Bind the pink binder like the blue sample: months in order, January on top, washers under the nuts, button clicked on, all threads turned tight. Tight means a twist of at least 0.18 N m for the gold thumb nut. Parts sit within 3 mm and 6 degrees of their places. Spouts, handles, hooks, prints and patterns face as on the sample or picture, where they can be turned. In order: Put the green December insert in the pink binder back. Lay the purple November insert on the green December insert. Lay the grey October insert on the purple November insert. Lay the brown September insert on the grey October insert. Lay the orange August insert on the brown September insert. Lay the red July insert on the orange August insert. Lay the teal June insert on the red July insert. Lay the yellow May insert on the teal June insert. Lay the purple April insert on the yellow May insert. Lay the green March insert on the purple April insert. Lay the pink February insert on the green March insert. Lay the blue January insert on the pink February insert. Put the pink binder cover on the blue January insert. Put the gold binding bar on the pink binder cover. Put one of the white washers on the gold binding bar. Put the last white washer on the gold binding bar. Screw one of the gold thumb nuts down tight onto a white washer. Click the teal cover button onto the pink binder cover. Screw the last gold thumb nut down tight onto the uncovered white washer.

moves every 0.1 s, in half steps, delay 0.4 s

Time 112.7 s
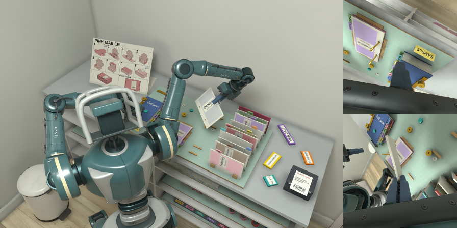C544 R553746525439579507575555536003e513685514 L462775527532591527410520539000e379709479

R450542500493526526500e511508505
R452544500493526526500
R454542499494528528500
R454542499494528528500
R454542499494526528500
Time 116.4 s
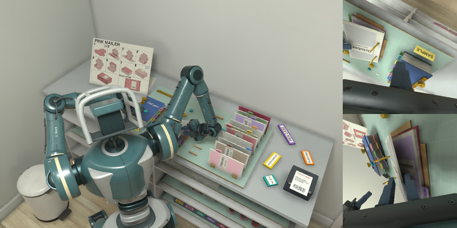C544 R517794523430555544547583470022e525699522 L462775527532591527410520539000e379709479

R524492482496496491500
R517482486498490489500
R513470487501480487500
R512458485503472483500e453470495
R514450481504470481500e448466491
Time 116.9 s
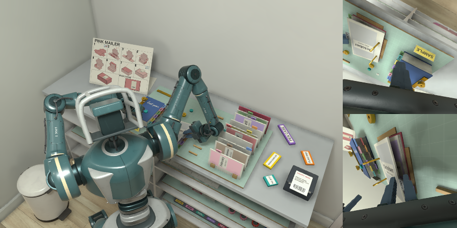C544 R523796519436566540556575466016e522699524 L462775527532591527410520539000e379709479

R517450479506468480500
R519454478506466480500
R523458477504466481500
R525460476504466481500
R530462473504466481500
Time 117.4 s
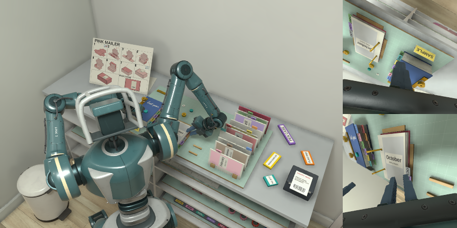C544 R527785515440575527574566484016e510692522 L462775527532591527410520539000e379709479

R533464471506466480500e477480484
R535464470505468478500e482480480
R537466469503468479500e485482481
R540470466504468481500
R545472466504466481500
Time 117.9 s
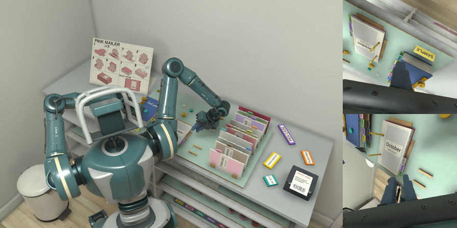C544 R535774508448585513586550511016e502687519 L462775527532591527410520539000e379709479

R546474465503466479500
R548476464505466478500
R548482464506468480500
R548486464504468481500e507498496
R546490465503466479500e507506507
